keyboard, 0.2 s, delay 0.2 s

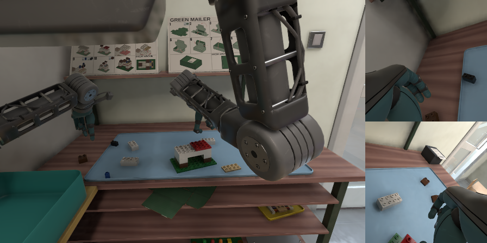R 86 281 659, 0 100 1, 86 0 52, 26, tips 16 18 108, 17 76 109, 7 44 73, -10 40 65. L -371 282 659, 0 100 0, 65 0 -76, 49, tips 15 -15 124, 24 -78 125, 6 -79 125, -10 -40 66. Base. Camera 399, -1 34 94, 100 3 0

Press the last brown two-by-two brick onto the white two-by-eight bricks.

R> d11 r2 w23 q11 z6 L> a9 f9 s1 q12
